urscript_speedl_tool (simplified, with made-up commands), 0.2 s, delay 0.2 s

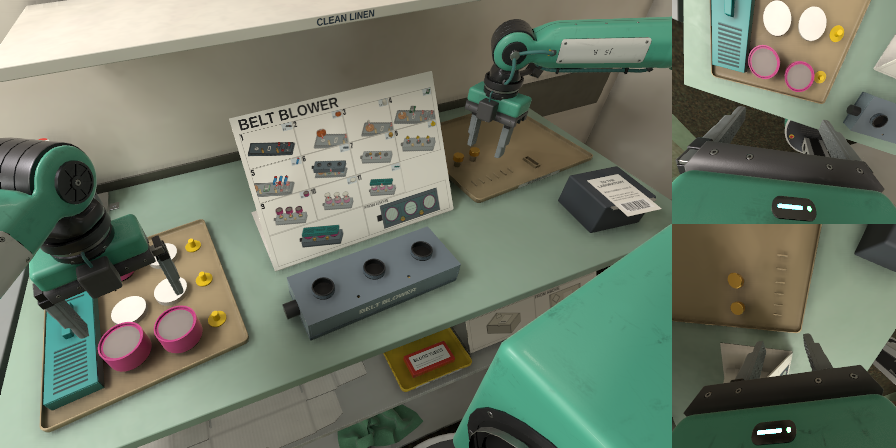R 305 483 719, 0 100 -1, 67 -1 -75, 56. L -286 423 289, 0 100 0, 85 0 52, 110. Base. Camera 610, -3 70 71, 100 4 0

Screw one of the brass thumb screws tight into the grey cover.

right: speedl(in_tool([0.036, -0.175, 0.091, 0.02, -0.01, 0.36]), a=5)
right: rq_move(124)
left: speedl(in_tool([0.002, 0.000, 0.001, 0.00, 0.00, 0.00]), a=5)
left: rq_move(0)
set_base([0.000, 0.000, 0.00])
